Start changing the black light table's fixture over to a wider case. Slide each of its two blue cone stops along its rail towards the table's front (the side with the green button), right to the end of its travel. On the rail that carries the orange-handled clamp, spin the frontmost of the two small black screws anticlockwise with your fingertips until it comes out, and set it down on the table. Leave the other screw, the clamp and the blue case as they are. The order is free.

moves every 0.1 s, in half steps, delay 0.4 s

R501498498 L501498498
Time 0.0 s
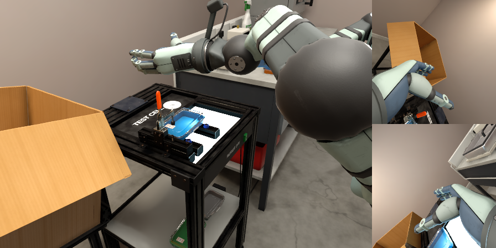C530 R546560474403483482479519596081t513490603i518589604m503590605r489590602e657544488 L484532400451493587585471545081t513510603i518411604m503411605r489410602e535522310

hold
Li501500500r500509501
Lm501500500r500536496
Li502500500m502500500r502554473
Lr502545457
Lr502522462
Lr501504480
Lr500501493
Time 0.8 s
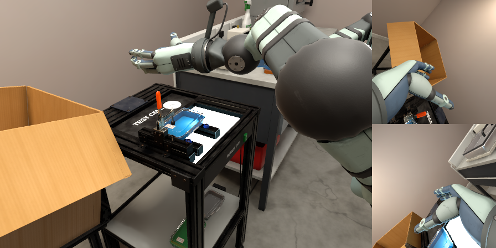C530 R546560474403483482479519596081t513490603i518589604m503590605r489590602e656544488 L483532400451493587585471545081t513510603i519411604m504411605r489433602e535522310

L504500497i500501501r500499495
L504504500496504503500t500497501i500506501m500504500
L506512501488508506500t500493501i500510501m500507500
L508520502481514507500t500490501i500511500m500510500
L509526504478520509500t500489500m500511500
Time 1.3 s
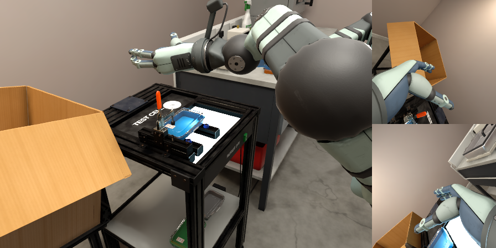C530 R546560474403483482479519596081t513490603i518589604m503590605r489590602e656544488 L483532400451493587585471545081t513511603i520411604m505411605r492468558e535522310

L509528504474522512500t500489500i500506499m500511500
L509530504472522513500t500489500i500507500m500511500
L510530507472522511500t500489500i500510500m500511500
L512530508472524511500t500489500i500511500m500511500
L512528508472524511500t500489500i500511500m500512500
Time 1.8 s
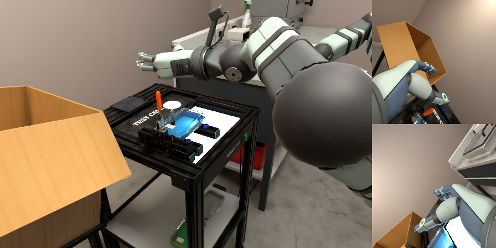C530 R546560474403483482479519596081t513490603i518589604m503590605r489590602e656544488 L485537402462503592591483538063t513499604i520425605m505422605r491466555e533526305

L510530507472522511500t500490500m500505500
L510530507472522511500t500497500i500505500m500505500
L512528508472524511500t500497500i500504500m500504500
L512528508472524513500t500497499m500503499
L510530507472522513500t501484496i499508498m500508497r500500498
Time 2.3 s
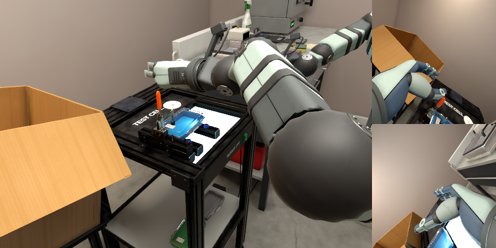C530 R546560474403483482479519596081t513490603i518589604m503590605r489590602e656544488 L488546404480525595598501520031t513483605i520439605m505440605r491466555e531533298

L509530509472522511500t500498500i500501500m500501500r501500500
L511528510472522511500t501493498i500504499m500504499r500500499
L513528511472522511500t499506502i501497501m500497502r500500501
L513528511472522511500
L511530510472522511500m500497501
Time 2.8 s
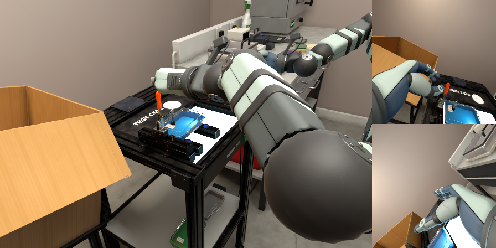C530 R546560473403483482479519596081t513490603i518589604m503590605r489590602e656544488 L491556406495548588599515497013t513472603i519447605m505447604r491466555e530537296

L511530510472522511500
L511530510472522511500t500501500i500499500
L513530511472522511500
L511530510472522511500
L511532510472522511500
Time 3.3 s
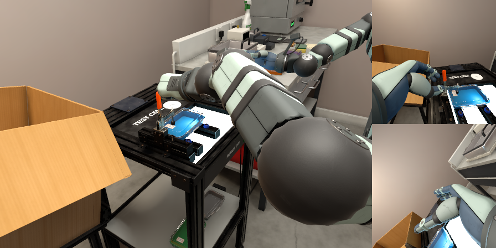C530 R546560474403483482479519596081t513490603i518589604m503590605r489590602e656544488 L494565409506569572594521472020t512476605i520445605m505444605r492466555e529535299

L511532510472522511500e492490531
L511532510472522511500
L511534510472522511500
L511538510472522511500
L511540510474522512500
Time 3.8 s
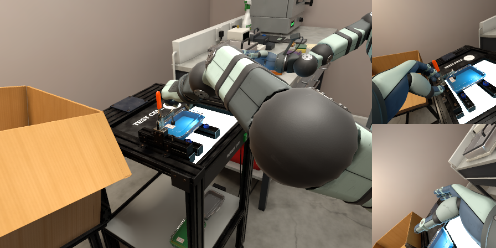C530 R546560474403483482479519596081t513490603i518589604m503590605r489590602e656544488 L497574411510586550583520448021t512477604i520444605m505444605r492466555e528531305

L512542508472522511500
L510542507472522513500
L510542507472522511500
L508538506475520510500
L506532505480516508500
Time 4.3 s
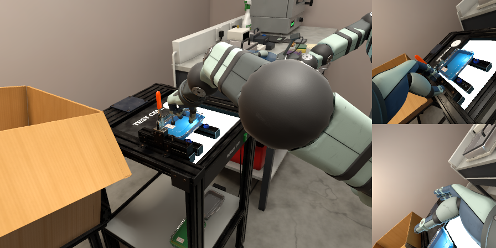C530 R546560474403483482479519596081t513490603i518589604m503590605r489590602e656544488 L499585413508597524568512428021t512477604i520444605m505444605r492466555e527528315

L505520503488510506500
L503510499
L502504496
L502502496500500500500
L501500498
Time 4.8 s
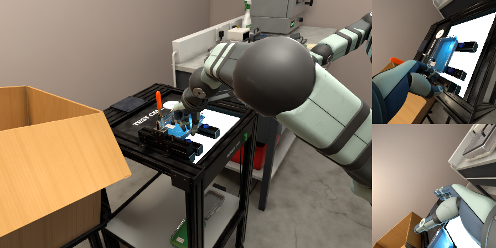C530 R546560474403483482479519596081t513490603i518589604m503590605r489590602e656544488 L501595415501600501554500416021t512477604i520444605m505444605r492466555e527525327

hold
hold
hold
hold
L502498496
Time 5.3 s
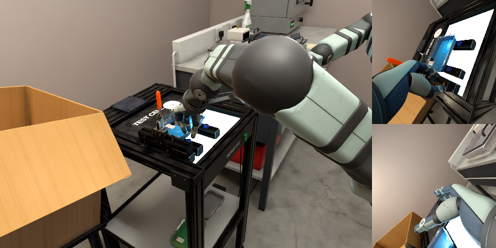C530 R546560474403483482479519596081t513490603i518589604m503590605r489590602e657544488 L501596415500600500553500415021t512477604i520444605m505444605r492466555e527525329

hold
L502498496
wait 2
L488514497
L478528496
L481532498
L494528499
R504498497 L501524498499500502500
L504518497
L504514497
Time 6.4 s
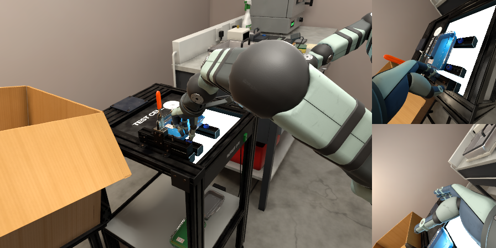C530 R546560474403483482479519596081t513490603i518589604m503590605r489590602e657544488 L499599414500600500553500415021t512477604i520444605m505444605r492466555e526527329

L501510498
L501508498
hold
hold
L507500499t500496500i500502500m500503500
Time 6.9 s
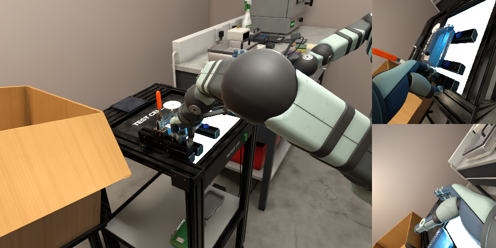C530 R546560474403483482479519596081t513490603i518589604m503590605r489590602e657544488 L498605414500600500553500415020t512477604i520444605m505444605r492466555e524529330

L512494499t500495500i500504500m500504500
L511492501t500495500m500504500
Lt500495500i500504500m500504500
Lt500495500i500504500m500504500
Lt500495500i500504500m500504500
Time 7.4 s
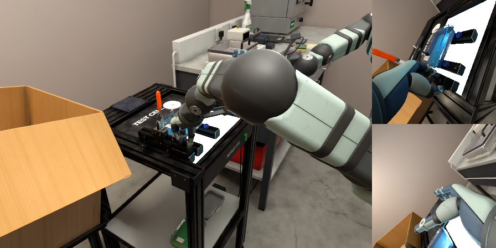C530 R546560474403483482479519596081t513490603i518589604m503590605r489590602e657544488 L498605415500600500553500415017t512475605i520446605m505446605r492466555e524529330

L501500498t500495500i500504500m500505500
L501502498t500495500i500505500m500505500
Lt500500499i500499500m500505500
L501502498500496500500t501496498i499501499m500500499
L501502498500476500500t501491496i499503498m500501498r500500498e499500515
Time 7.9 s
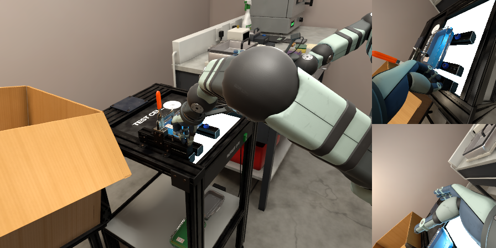C530 R546560474403483482479519596081t513490603i518589604m503590605r489590602e657544488 L499605415500600500553500415004t512468605i520452605m505452605r492466555e525528331

L501500498500456500500t501491498m500500499
L503500499500440500500t501493498r500500497
L503500499500428500500t501495499i499505499m500502499
L501500498500426500500t501494498i499504499r500500498
L499500497500426500500t502493498m500503499r500500498
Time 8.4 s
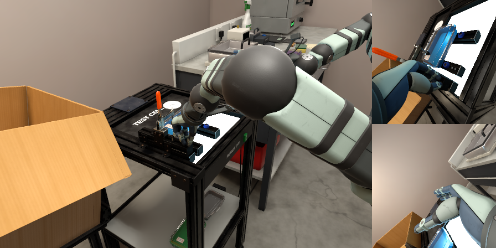C530 R546560473403483482479519596081t513490603i518589604m503590605r489590602e657544488 L499605415500600500562500422000t512466604i520452605m505454605r492466554e525528332

L499500497500424500500t502494498m500502499r500500498
L500500496497428501500r500500498
L500500496499456502500t502495498r500499498
L500500496500484500500
Lt502493498i498505498
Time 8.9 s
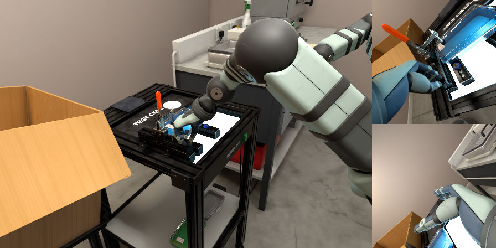C530 R546560474403483482479519596081t513490603i518589604m503590605r489590602e657544488 L499605415500600500597500476000t511465604i521452605m505455604r492466551e531524350

Lt502492497r500499499
L500500496t502491497
L500500496500500500500t502493498i499504499
L498498495500494500500t500498500i500501500e509496509
L498498495500490500500t500501500i501500500m500499500r500501501e515494516
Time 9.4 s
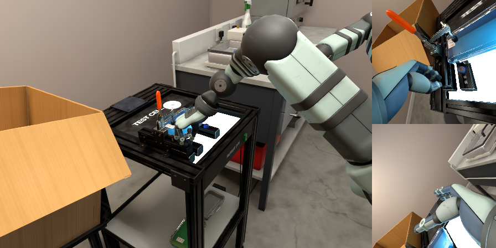C530 R546560474403483482479519596081t513490603i518589604m503590605r489590602e656544488 L499605415500600500600500503000t512466604i520452605m505456604r492465549e535525361

L500496496500492500500t500501500i500499500e515494514
L500496496500494500500t500501499m500498500e513496511
Li499499499m500498500
L501496498500502500500t500503499i500497499m500496500
L500496500500510500500t501508500i500493499m500492501r500500502
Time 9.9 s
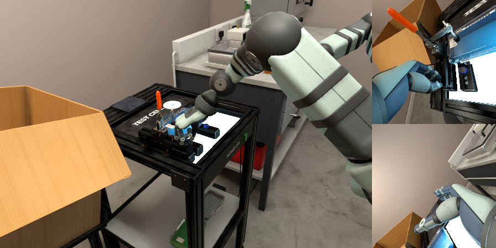C530 R546560474403483482479519596081t513490603i518589604m503590605r489590602e657544488 L499605415500600500600500508002t511467605i521451606m505455604r492465549e537524362

L500496500500524500500t501509500i500493500m500492501r500501504
L501498498500558500500t501507501i500496501m500494501r500501505
L502500496503584499500m500497501
L502498496503566499500r500500503
L502498496502538501500m500499500
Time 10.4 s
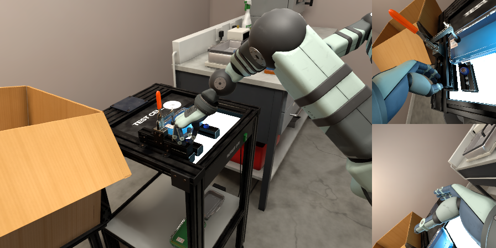C530 R546560474403483482479519596081t513490603i518589604m503590605r489590602e657544488 L499604415500600499600500505012t512472604i520446605m505449604r492466550e539523363

hold
L502498501500504500500
hold
hold
hold
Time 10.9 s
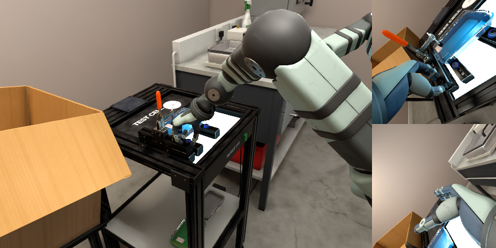C530 R546560473403483482479519596081t513490603i518589604m503590605r489590602e657544488 L499604415500600500590500456021t512478605i520444606m505445605r492466555e533521347

hold
L500500496
hold
hold
L503500499
L508498511
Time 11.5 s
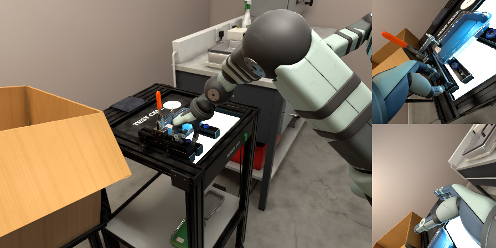C530 R546560474403483482479519596081t513490603i518589604m503590605r489590602e657544488 L499604415500600499590500456021t512478605i520444606m505444605r492466556e533521347

L516498519
L520500514
L520500501
L511498485
L501498474
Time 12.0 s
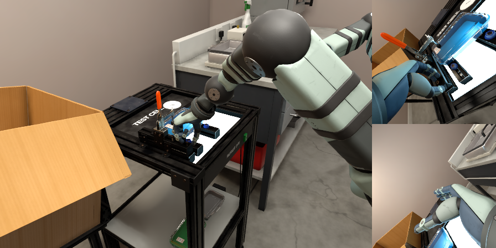C530 R546560474403483482479519596081t513490603i518589604m503590605r489590602e657544488 L500604417500600500590500456021t512478605i520444606m505444605r492466556e533521347

L494500471
L490502469
L490500471m500505499
L484500473i499503499m500502500
L483500490i498506499
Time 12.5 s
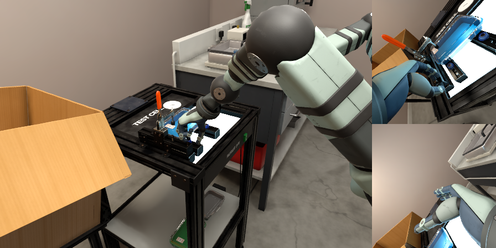C530 R546560474403483482479519596081t513490603i518589604m503590605r489590602e657544488 L502604415499600500590500456023t512478605i520444606m506440606r492466556e534520347

L484498510i499504499m500499500
L498498528i500501500
L512500535i500499500
L514500522i500499500
hold
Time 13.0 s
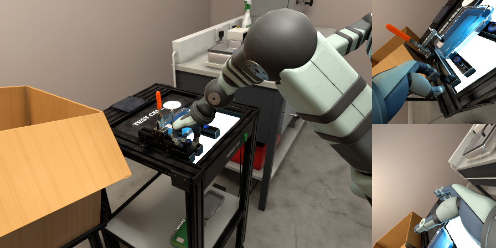C530 R546560473403483482479519596081t513490603i518589604m503590605r489590602e657544488 L499604411500600500590500456021t512478605i520444605m505445605r492466556e533520342

hold
L499498497
Le492506498
hold
hold
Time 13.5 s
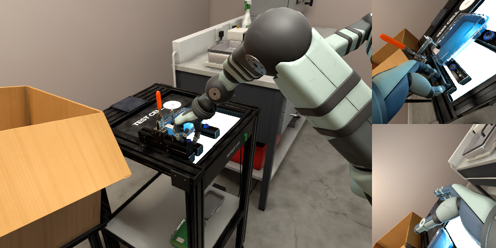C530 R546560474403483482479519596081t513490603i518589604m503590605r489590602e657544488 L500604417500600499590500456021t512478605i520444605m505444605r492466556e534520348

L515500501
L527500504
L519498493
L503498479
L492500470
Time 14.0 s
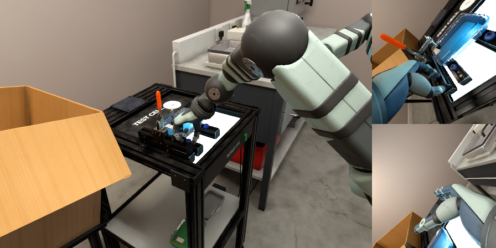C530 R546560474403483482479519596081t513490603i518589604m503590605r489590602e657544488 L500604417500600499590500456021t512478605i520444605m505444605r492466556e533521348

L488502465m499504499
L488500470m499506499
L486500473m500503500
L485498490i499506499m500501500
R501498498 L485496513i500503500m500499500
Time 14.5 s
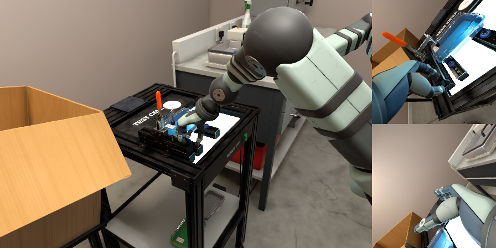C530 R546560474403483482479519596081t513490603i518589604m503590605r489590602e657544488 L502604414500600500589500455023t512478605i520443605m506441606r492466556e534520346

L502498534i500501500
L520500545i500499500
L527500531
L524498505
L512498484
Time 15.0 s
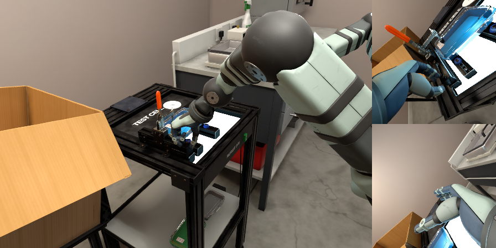C530 R546560473403483482479519596081t513490603i518589604m503590605r489590602e657544488 L498604412500600499590500456021t512478605i520445605m505445605r492466556e532521343

L500498473
L492500470
L489502468m500504499
L490500471m500505499
L484500473i499503500
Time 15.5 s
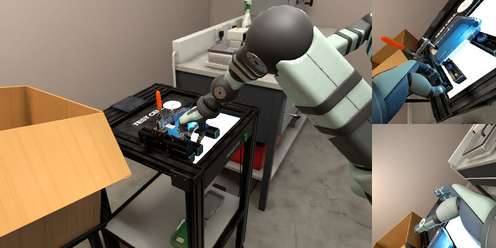C530 R546560474403483482479519596081t513490603i518589604m503590605r489590602e657544488 L503604417500600500590500455022t512478605i520444605m506442606r492466556e534520348

L485500490i499506499m500501500
L486498511m500499500
L502498534i500501500
L519498544i500499500
L528500529
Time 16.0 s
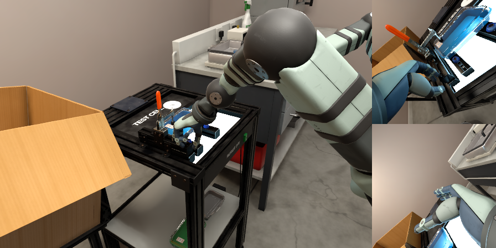C530 R546560474403483482479519596081t513490603i518589604m503590605r489590602e657544488 L499604410500600500590500456021t512478605i520443606m505445605r492466556e533520342

L524500505
L511498485e494502488
L500498473
L492500470
L489502468m499505499
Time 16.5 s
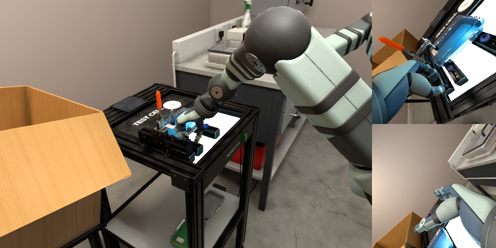C530 R546560474403483482479520596081t513490603i518589604m503590605r489590602e657544488 L502604418500600499590500456021t512478605i520444605m505444605r492466556e534520349

L490500471
L486500473i499503500
L485498490i499506499m501500500
L486496511m500499500
L502498534i500501500
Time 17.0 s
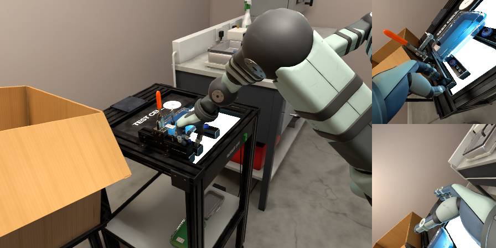C530 R546560474403483482479519596081t513490603i518589604m503590605r489590602e657544488 L501604413500600500590500455023t512478605i521440606m505444605r492466556e533520344

L519500544i500499500
L527500531
L525498508
L512498484
L500498473
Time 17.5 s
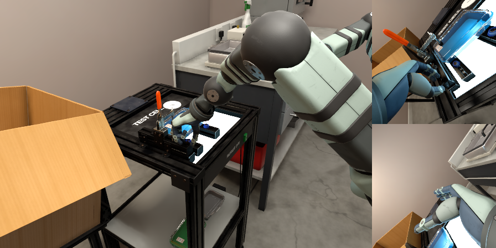C530 R546560474403483482479519596081t513490603i518589604m503590605r489590602e657544488 L499604415500600499590500456021t512478605i520445605m505444605r492466556e533521345

L492500470m500501500
L489502468
L490500471m500505499
L485500471
L483500490i499506500m500501500
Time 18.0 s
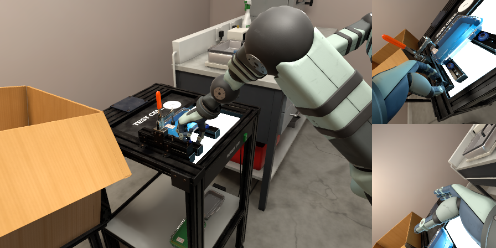C530 R546560474403483482479519596081t513490603i518589604m503590605r489590602e657544488 L502604415500600500590500456023t512478605i520444605m505440606r492466556e534520347

L485498513i500503500m500499500
L502498534i500501500m500499500
L520498545
L528500529
L524498505
